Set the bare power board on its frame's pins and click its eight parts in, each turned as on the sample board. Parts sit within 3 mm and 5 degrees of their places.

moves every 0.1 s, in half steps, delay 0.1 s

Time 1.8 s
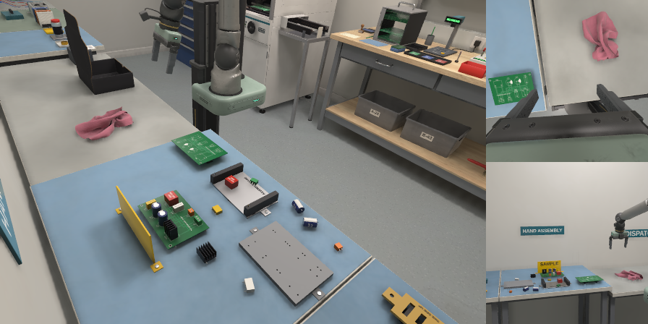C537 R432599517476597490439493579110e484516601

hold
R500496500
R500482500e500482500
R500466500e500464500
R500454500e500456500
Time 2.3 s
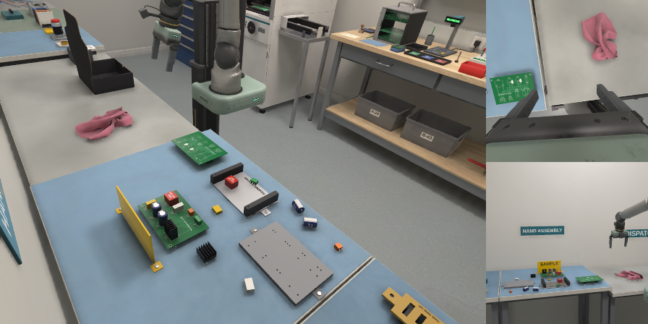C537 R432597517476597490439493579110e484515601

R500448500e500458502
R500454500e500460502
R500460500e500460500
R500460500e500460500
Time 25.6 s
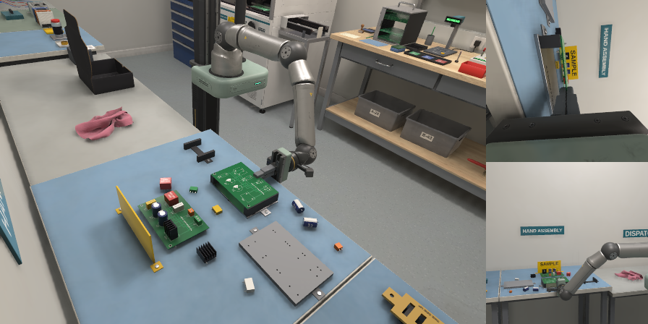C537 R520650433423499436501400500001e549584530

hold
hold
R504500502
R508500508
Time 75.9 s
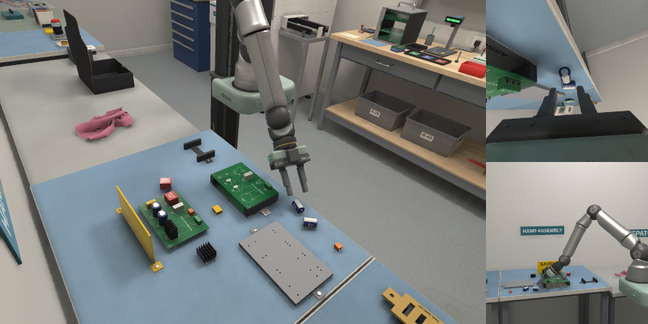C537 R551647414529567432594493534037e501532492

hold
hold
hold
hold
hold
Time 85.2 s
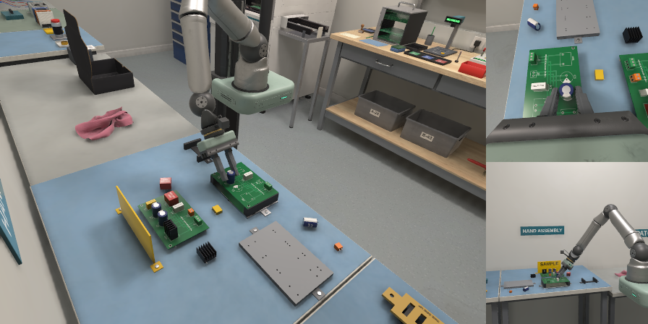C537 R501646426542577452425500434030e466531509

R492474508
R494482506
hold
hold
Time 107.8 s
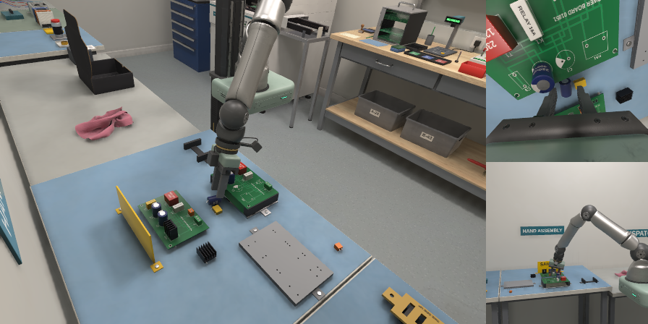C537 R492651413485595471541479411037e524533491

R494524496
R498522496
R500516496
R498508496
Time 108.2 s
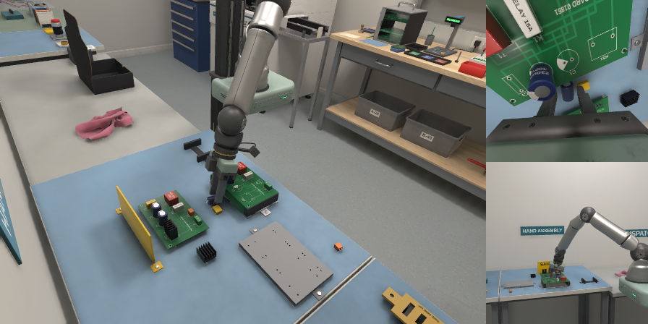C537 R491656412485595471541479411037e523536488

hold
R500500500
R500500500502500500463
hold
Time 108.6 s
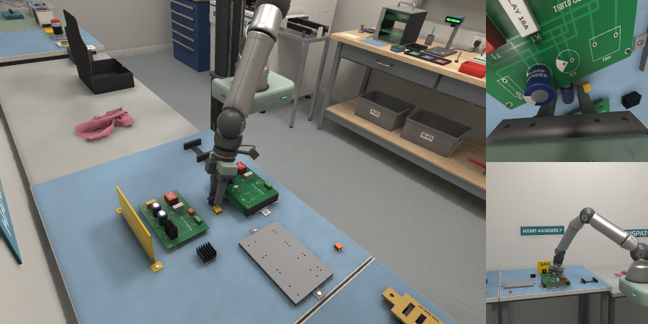C537 R491657412485595471541479411037e522537488

hold
hold
hold
hold
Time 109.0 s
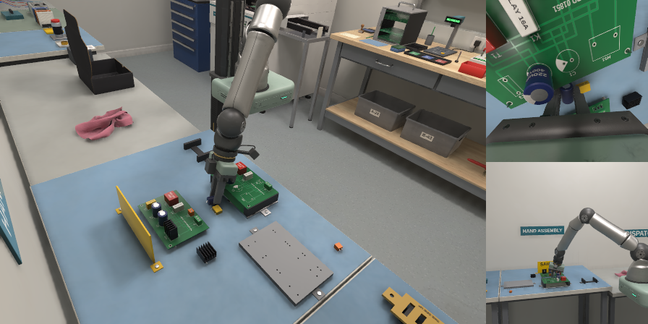C537 R491657412485595472541480411023e522537487

R500476500
R494454504500498500500
R465456522502490502500
R430474542504484504500
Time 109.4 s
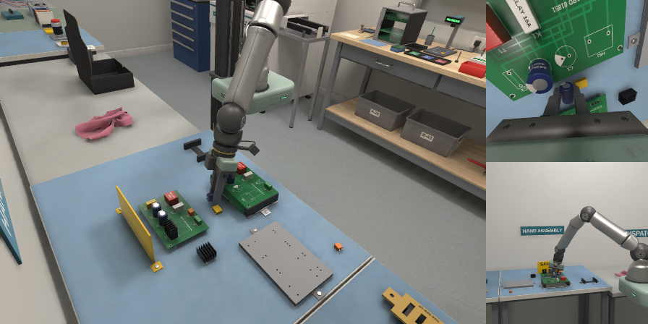C537 R490652412485595472542480411023e522534490

R411492553506480504500
R407504555506478502500
R411516551506478502500
R420522546504482502500
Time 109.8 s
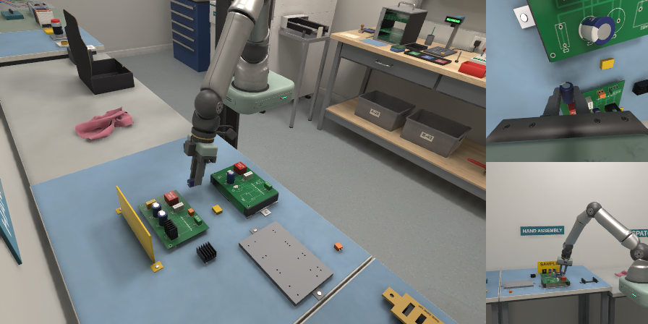C537 R472649423487596473555485418023e507528494

R446526533502488502500
R467528520502492502500
R484526509
R496518502
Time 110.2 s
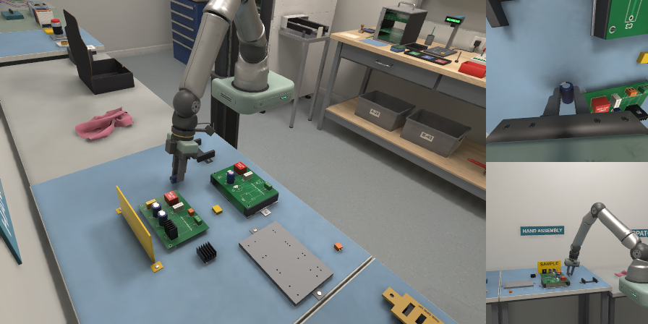C537 R460655430488596474563487424023e494529496

hold
hold
hold
R500502500500500500510
R500502500500500500507
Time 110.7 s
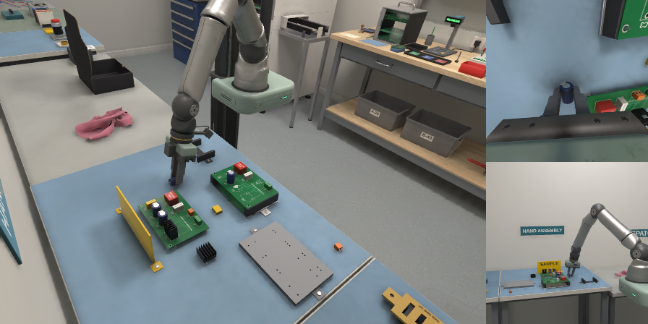C537 R459657431488596475563488424023e493530495

hold
hold
R500494500
R502484504
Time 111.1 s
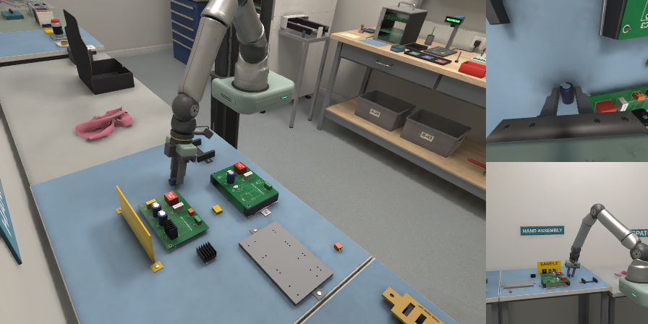C537 R459657431488596475563488424030e493530495

R502474506
R502470506
R502478506
R502488504
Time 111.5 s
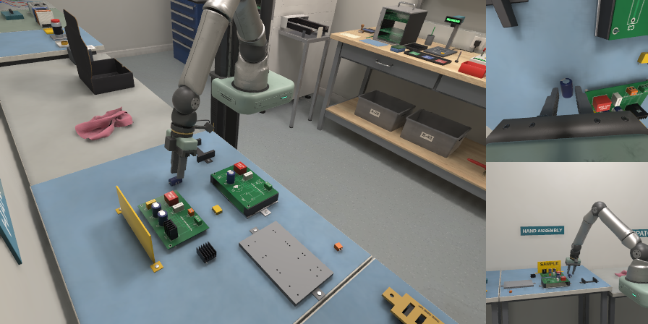C537 R459652432488596475563487424030e494527498

hold
hold
hold
R502478502498500502500
R502460506496500506507
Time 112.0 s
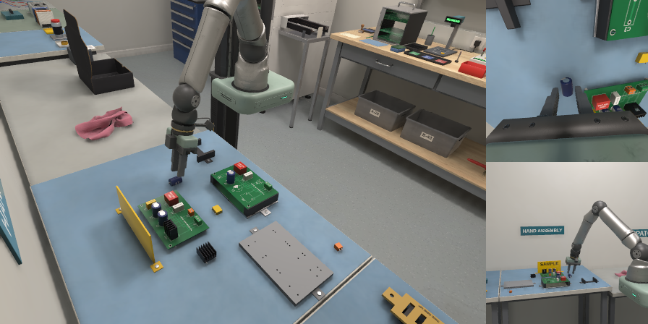C537 R460651432488596475563488424030e495526498

R502470504487500521500
R502492500478502537500
R504502496476502541500
R502508496476502541500
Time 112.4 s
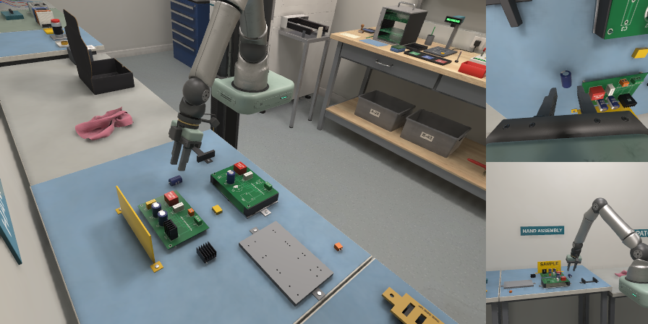C537 R460645433474590466565490425037e505522500

R498514496474504543500
R502516496474504545500
R502520498478504539500
R498522498484502531500e590584469
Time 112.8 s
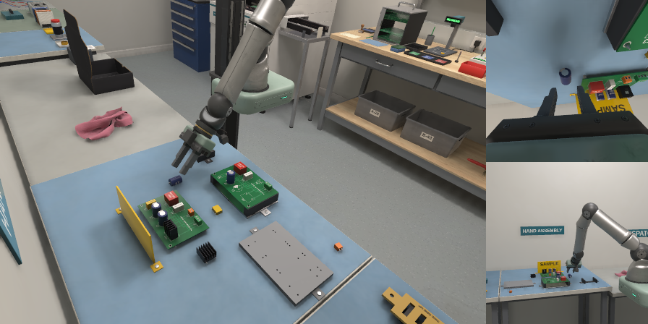C537 R461648432447570451566497425037e531532492

R498514500491502517500e557556483
R502506500e522520495
R500502500500500502500e502504498
R498502500e498502498
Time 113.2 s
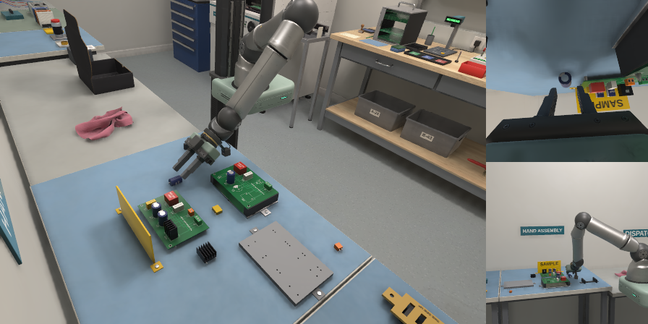C537 R461651431438558447565499424037e543543488

R500500500500500500500
R498502500
R494512496
R489524491500502498500
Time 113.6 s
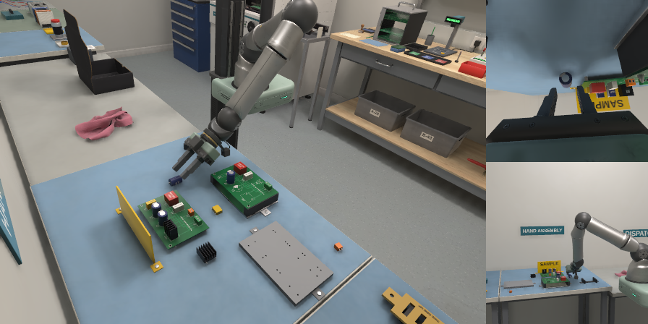C537 R460651431438557447565500424037e543544488

R487526489
R489524491
R494516494
R496508498
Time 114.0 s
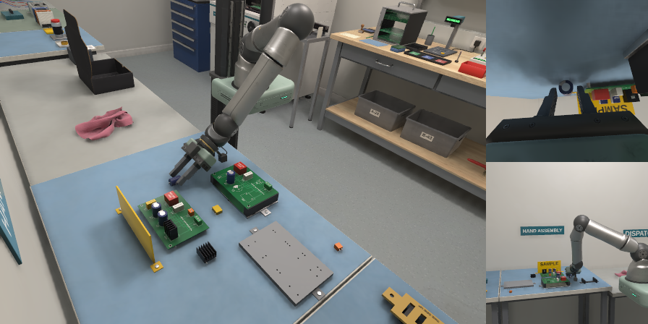C537 R458656429438558447564499423037e540548485

R498504500
hold
hold
R500500500500500500463
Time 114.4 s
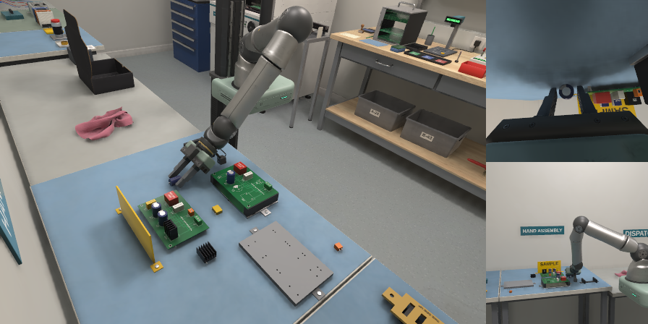C537 R457657429438558447564499423037e540549484

hold
hold
hold
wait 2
R500472500
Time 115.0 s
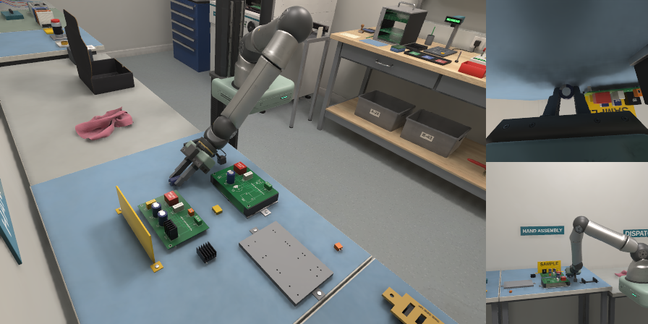C537 R457657429438558447564499423023e540549484

R502444500502500500500
R518426497516498499500
R534420492534494500500
R547432489550492497500
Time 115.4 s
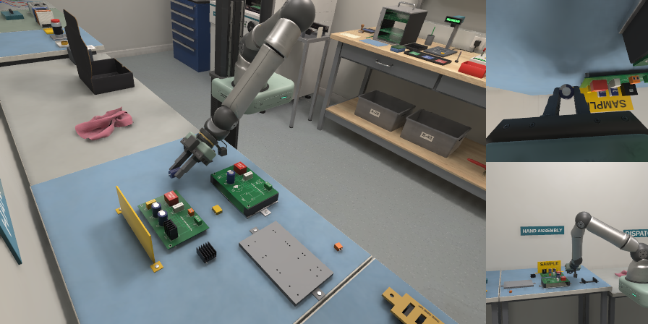C537 R459647429438561450565503424023e542541489

R557450487558488493500
R563464485563484489500
R565472488567482486500
R565480488569480480500
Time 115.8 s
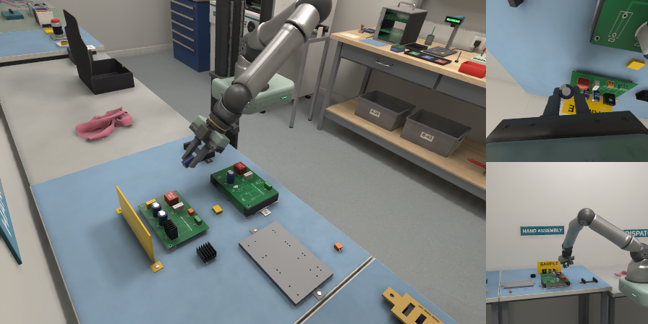C537 R471635426445579474572529438023e553538497

R565486488569480476500
R565490486564478470500
R565496486562476465500
R563504489556478463500
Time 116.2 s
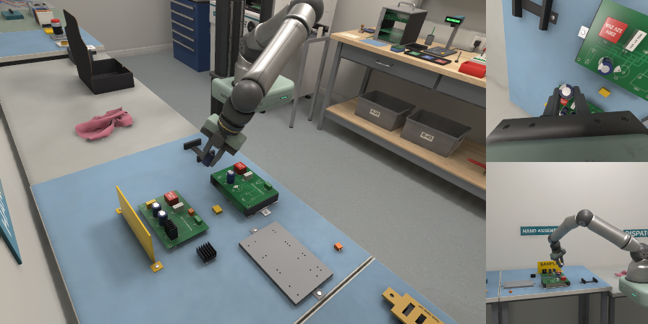C537 R485631424461591511586541469023e545540491

R559510489552480461500
R557516489546480459500
R551526489540482460500
R544542492532486464500
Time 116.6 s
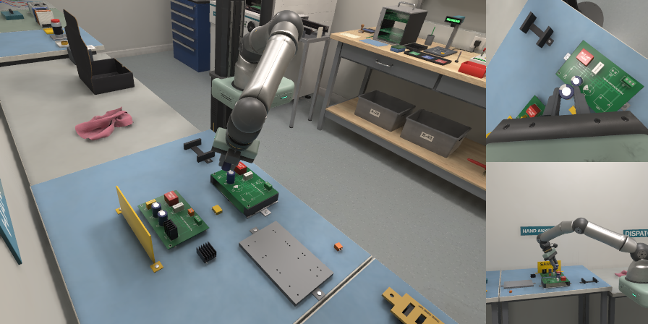C537 R499632421482589543598521497023e531554480

R534556494524488471500
R518556497513494483500
R506544500
R500524500
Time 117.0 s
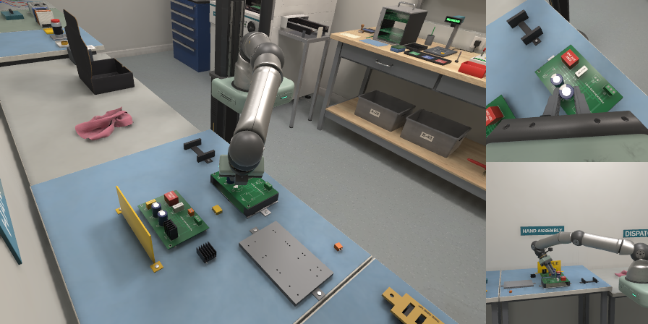C537 R506642419495581558600501508023e521573473

R500508500
R500502500
hold
hold
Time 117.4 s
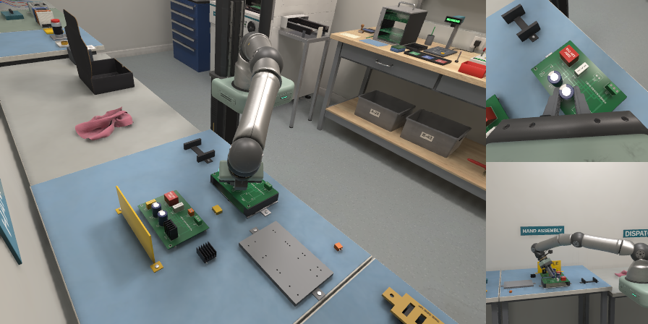C537 R507645420495582558600500508023e521575473

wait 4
R500502500500502500500
R500504500500504500500
R500504500
R500506500
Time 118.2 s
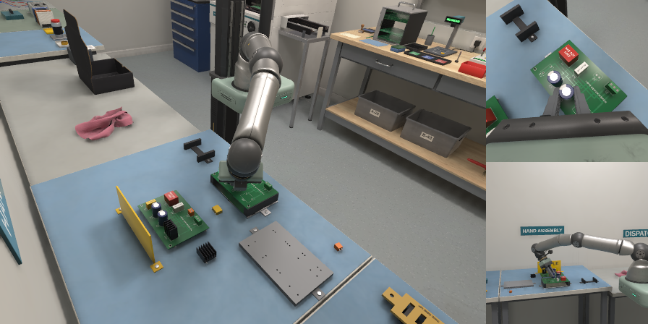C537 R507645420496582558600500506023e521575472

hold
hold
R500512500
R500514500
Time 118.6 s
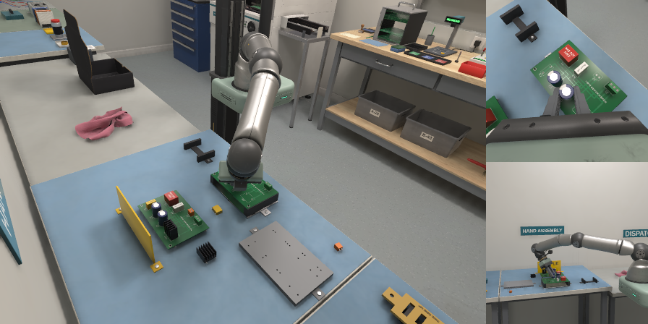C537 R507646420496581558600500506023e521576472

R500512500
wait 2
R500518502
R500524504
R500528504
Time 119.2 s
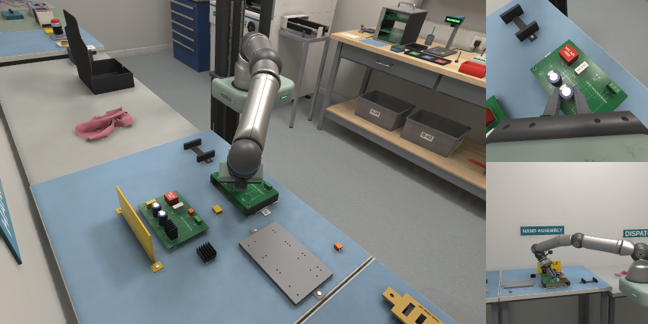C537 R507646420496581558600501506023e521576472

R500532506
R500530506
R500528508
R500530508
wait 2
R500516504
R500504500500502498510
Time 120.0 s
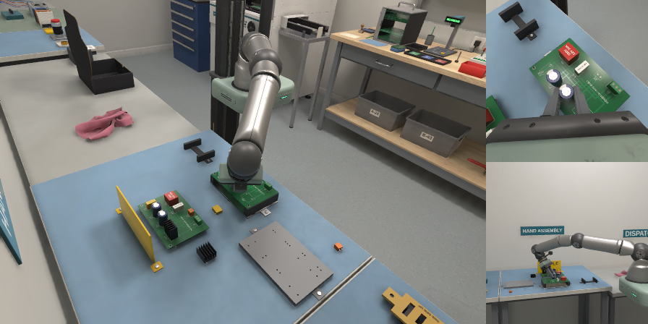C537 R506647420496581558600501507023e521577472

R500500500500502498507
hold
hold
R500498498
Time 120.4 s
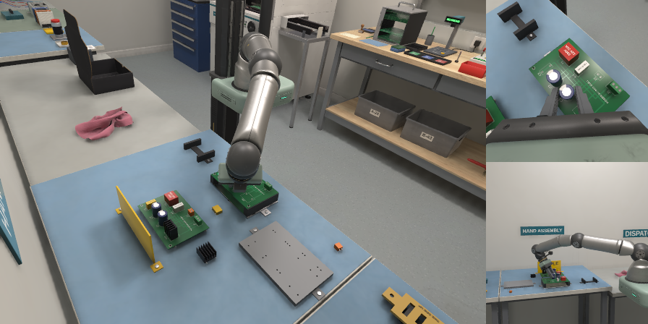C537 R506647420497581558600500506030e521576472

R500490496
R502480494
R501472490
R499472490
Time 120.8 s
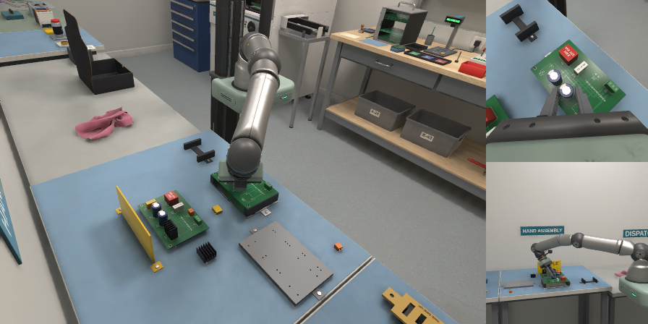C537 R507644419497582558600500506030e520576472

R500484494
hold
hold
R500500500
R500496500
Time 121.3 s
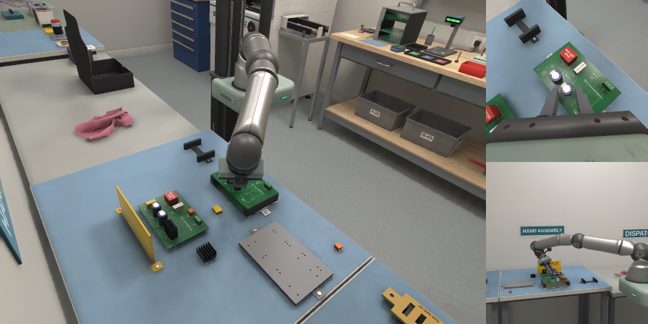C537 R507641418497582558600500506030e518577472

R500474498
R498452494498498498500
R488456473481494487500
R477476449465490474516
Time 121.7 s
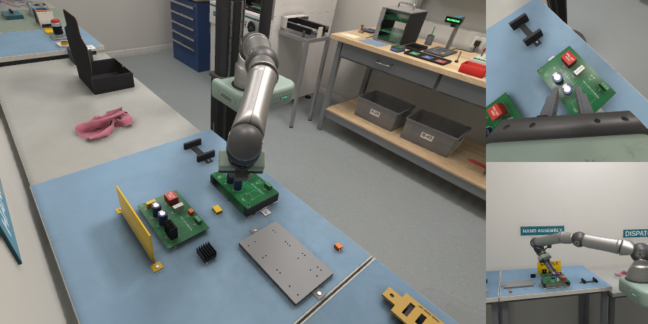C537 R507635417497582557600499506030e518575472

R471492438454486466500
R472506431448484467500
R472512429444484471500
R470516432444484473500e471458516
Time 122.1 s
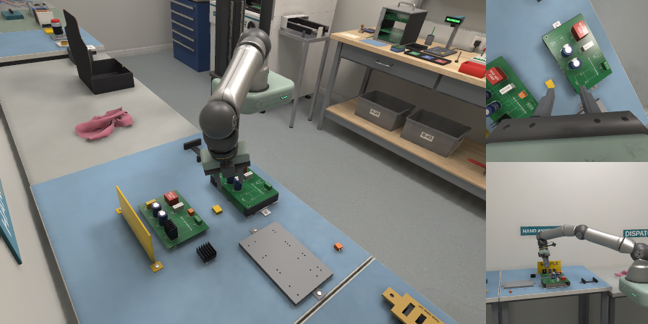C537 R501633404513595529596481520046e511564475

R472518431443482477500
R472520431441484479500
R470522432439484481500
R470526432437484485500
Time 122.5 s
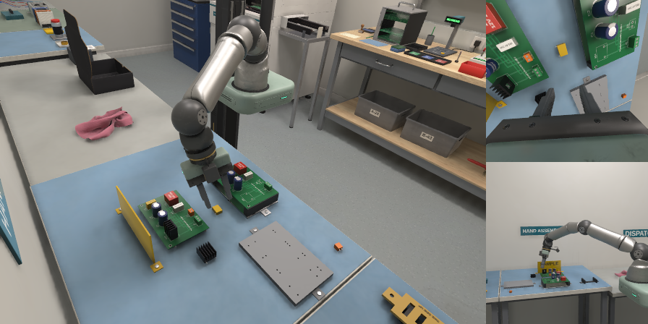C537 R494638387532594486587477544046e503557478

R472536429437486489500
R470542432439488491500
R475546447452492495500
R484544467468496498500
